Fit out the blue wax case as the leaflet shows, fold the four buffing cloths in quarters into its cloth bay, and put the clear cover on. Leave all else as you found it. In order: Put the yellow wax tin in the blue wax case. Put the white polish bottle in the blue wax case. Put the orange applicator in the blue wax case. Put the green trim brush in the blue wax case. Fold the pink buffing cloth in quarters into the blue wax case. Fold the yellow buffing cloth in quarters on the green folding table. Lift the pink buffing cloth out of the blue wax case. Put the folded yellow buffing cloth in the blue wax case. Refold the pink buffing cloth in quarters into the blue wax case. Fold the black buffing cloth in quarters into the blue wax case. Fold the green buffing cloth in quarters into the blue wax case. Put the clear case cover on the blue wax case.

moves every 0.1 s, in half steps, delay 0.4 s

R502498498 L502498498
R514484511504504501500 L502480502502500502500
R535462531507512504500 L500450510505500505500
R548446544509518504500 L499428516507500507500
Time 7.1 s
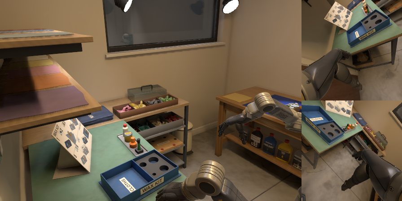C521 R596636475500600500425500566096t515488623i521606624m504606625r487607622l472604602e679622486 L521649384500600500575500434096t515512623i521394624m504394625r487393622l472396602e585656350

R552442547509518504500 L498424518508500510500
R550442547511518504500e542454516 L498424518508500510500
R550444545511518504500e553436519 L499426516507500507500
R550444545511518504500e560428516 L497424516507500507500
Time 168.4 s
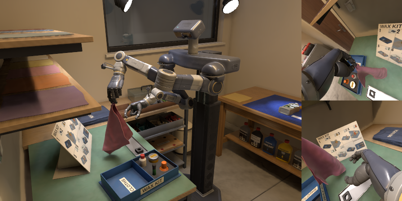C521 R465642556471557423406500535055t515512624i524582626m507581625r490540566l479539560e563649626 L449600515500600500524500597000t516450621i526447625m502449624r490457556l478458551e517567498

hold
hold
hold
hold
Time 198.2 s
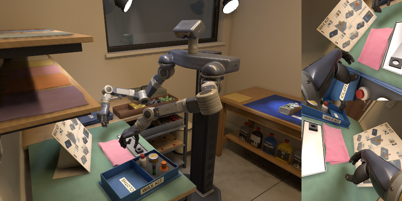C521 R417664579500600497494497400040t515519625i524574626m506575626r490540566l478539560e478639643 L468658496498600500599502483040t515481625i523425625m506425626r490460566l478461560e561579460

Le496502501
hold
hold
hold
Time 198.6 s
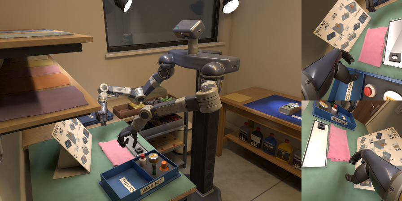C521 R415663580500600500503500400040t515519625i524574626m506575626r490540566l478539560e474635642 L467656494500600500597500477040t515481625i523425625m506425626r490460566l478461560e561579460

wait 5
L498504508500508502500t500505500i500495500m500495500
L493510515500514502500
L488514522500520500500
L483516525500526500500
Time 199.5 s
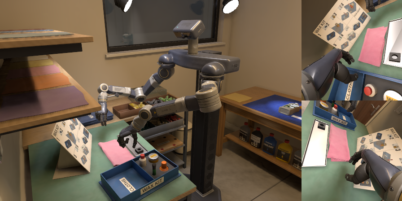C521 R415663580500600500502500400040t515519625i524574626m506575626r490540566l478539560e474635642 L467656494500600500597500477040t515481625i523425625m506425626r490460566l478461560e561579460

L482518527500528500500
L482520529500530500500e471538513
L482520529500530500500
L482518529500530500500
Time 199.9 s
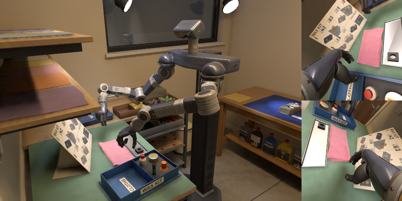C521 R415663580500600500502500400040t515519625i524574626m506575626r490540566l478539560e474636642 L464659498500600500593500463050t515485625i523421625m506421626r490460566l478461560e558586461

L482518531500528500500
L482520529500528500500
L482518527500528500500
L482518527500528502500
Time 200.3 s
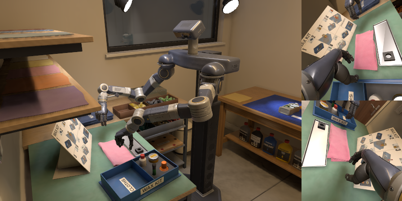C521 R415663580500600500502500400040t515519625i524574626m506575626r490540566l478539560e474636642 L460663505500600500582500443050t515486625i523421625m506421626r490460566l478461560e551594464

L482522527500530502500e457520532
L485526526500528500500e459520535
L488538520500520500500e467528534
L493552513500512500500
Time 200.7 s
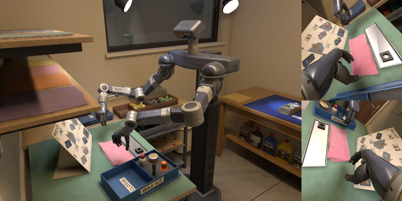C521 R415663580500600500502500400040t515519625i524574626m506575626r490540566l478539560e474636642 L456667510500600500570500428050t515486625i523421625m506421626r490460566l478461560e544601469

L499560506
L502558500
L502546498
L502532498
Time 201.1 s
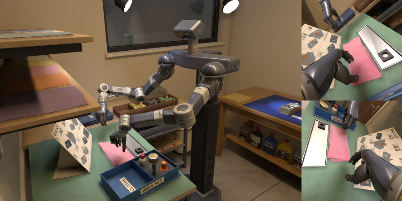C521 R415663580500600500502500400040t515519625i524574626m506575626r490540566l478539560e474635642 L452675515500600500556500417050t515486625i523421625m506421626r490460566l478461560e537607476

L504520501
L504514501
L502510500
L502506500
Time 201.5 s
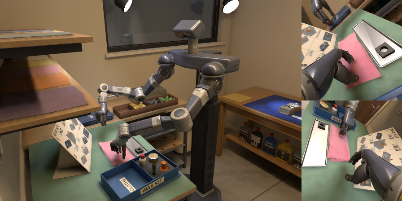C521 R415663580500600500502500400040t515519625i524574626m506575626r490540566l478539560e474635642 L452686515500600500555500416050t515486625i523421625m506421626r490460566l478461560e536613480

hold
hold
Lt500494500i500504500m500504500
Lt500493500i500505500m500505500
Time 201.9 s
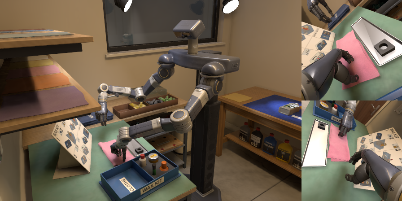C521 R415663580500600500502500400040t515519625i524574626m506575626r490540566l478539560e474635642 L452689516500600500555500416050t515486625i523421625m506421625r490460566l478461560e536614481

Lm500505500
L504504499t500494500i500505500m500505500
Lt500495500i500505500m500505500
Lt500495500i500505500m500505500
Lt500494500i500506500m500506500
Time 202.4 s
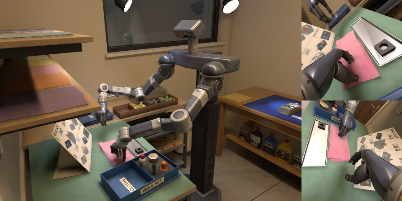C521 R415663580500600500502500400040t515519625i524574626m506575626r490540566l478539560e474635642 L452689516500600500555500416044t515482625i524424625m506424625r490460566l478461560e536614481

Lt500494500i500506500m500506500
Lt501493500i500506500m500506500
Lt501492499i500507499m500506499
Lt501491499i500507499m500506499
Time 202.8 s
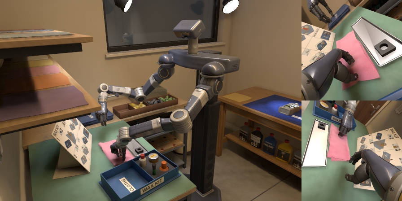C521 R415663580500600500502500400040t515519625i524574626m506575626r490540566l478539560e474635642 L452689516500600500555500417038t514480625i524427626m506427626r490460566l478461560e536614481

Li500507499m500506499
Lt500493499m500505500
Lt500493499i500505500m500505500
Li500505500m500505500
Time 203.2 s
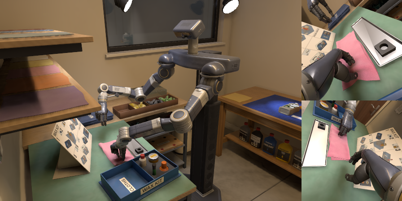C521 R415663580500600500502500400040t515519625i524574626m506575626r490540566l478539560e474635642 L452689516500600500555500417028t515476625i524433626m506433625r490460566l478461560e536614481

Lt500494500i500505500m500505500
Lt500495500i499506500m500506500
Lt500494500i499506500m500506500
Lt500492499i499507499m500506499
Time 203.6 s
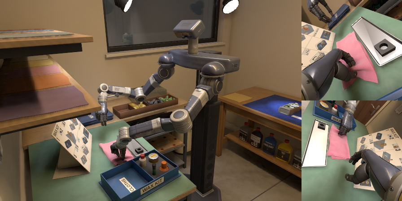C521 R415663580500600500502500400040t515519625i524574626m506575626r490540566l478539560e474635642 L452689516500600500555500417017t515470625i524438626m507439625r490460566l478461560e536614481

Lt501492499i500508499m500507499
Lt501496499i500508499m499502499
Li500508499
Lt501494498i499504498m499504498
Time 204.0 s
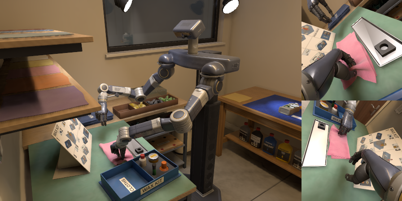C521 R415663580500600500502500400040t515519625i524574626m506575626r490540566l478539560e474635642 L452689516500600500555500417011t514468625i524442626m507443626r490460566l478461560e536614481

Lt501488497i498505498m500507498r500500499l501500499
Lt502483495i497507497m500509496r500500497l501500497
Lt503480494i497508497m499510496
Lr500500497l501500497
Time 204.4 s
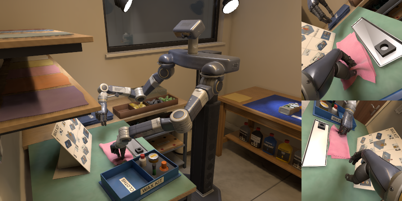C521 R415663580500600500502500400040t515519625i524574626m506575626r490540566l478539560e474635642 L451689516500600500555500416008t514468625i525447627m506443626r490460566l478461560e536614481

Lm499509496r500500497l501500497
Lt505481494i499507497
Li499507497r500500497l500500498
Lr500500497l500500498
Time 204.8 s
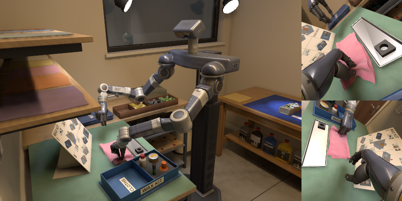C521 R415663580500600500502500400040t515519625i524574626m506575626r490540566l478539560e474635642 L452689516500600500555500416004t511466625i523449626m506445626r490460563l479461557e536615481

Li498507497
Lr499499497l500499498
hold
hold
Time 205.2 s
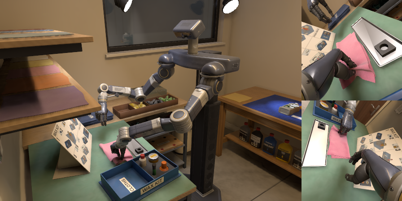C521 R415663580500600500502500400040t515519625i524574626m506575626r490540566l478539560e474635642 L452689516500600500555500417003t511466625i524450626m507446626r491460560l479461554e536614481

Lr500499499l500499499
hold
Lr500499499l500499499
Lr500499499
Ll500499500
Lr500499499
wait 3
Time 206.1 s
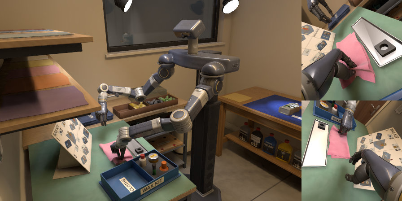C521 R415663580500600500502500400040t515519625i524574626m506575626r490540566l478539560e474635642 L452689516500600500555500417003t511466625i524450626m507446626r490457556l478458551e536614481

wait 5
L505496497t506479493i498508496m499510495e494494499
L502488498t507472489i497511494m499514493e495488497
L502478502t507471488i497512494e497486495
L499470506m497514493e497484495
L498464508
L498464508i494512495
L498464508i494511495
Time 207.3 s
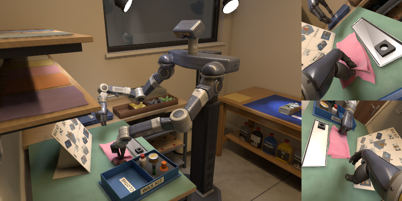C521 R415663580500600500502500400040t515519625i524574626m506575626r490540566l478539560e474636642 L451687516500600500555500417002t512464624i525449626m510446626r490457556l478458551e536612480

L499466506
L499466506t508471489
L499468506
L498466508e494478499
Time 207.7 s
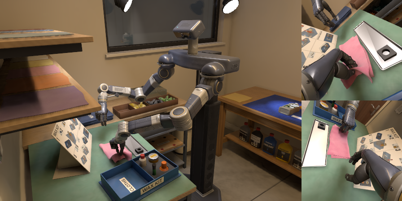C521 R415663580500600500502500400040t515519625i524574626m506575626r490540566l478539560e474636642 L451680518500600500555500417001t509464624i526450625m503446626r490457556l478458551e535609478

L499466506
L499472506
L501482504
L502490502
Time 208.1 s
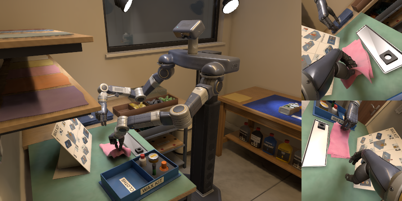C521 R415663580500600500502500400040t515519625i524574626m506575626r490540566l478539560e474635642 L450674519500600500555500417001t509464624i526450625m503446626r490457556l478458551e534605477

hold
hold
hold
hold
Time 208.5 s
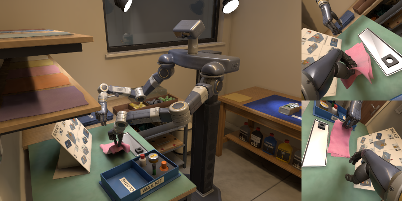C521 R415663580500600500502500400040t515519625i524574626m506575626r490540566l478539560e474635642 L449669520500600500555500416001t509464624i526450625m503446626r490457556l478458551e534602477

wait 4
Lt508472489
Lt508473489i495511495e503520505
Lt508474490m502513493e504538509
Le508546512
Lt508475490e507546516
Le504544519
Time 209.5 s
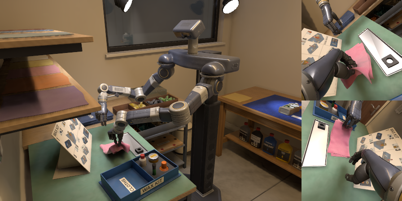C521 R415663580500600500502500400040t515519625i524574626m506575626r490540566l478539560e474635642 L449668520500600500555500417001t509464624i526450625m503446626r490457556l478458551e534604477

Le502540521
Li496511496e501540525
L502490502t507475491e498530522
L497478505500496500500e493510513
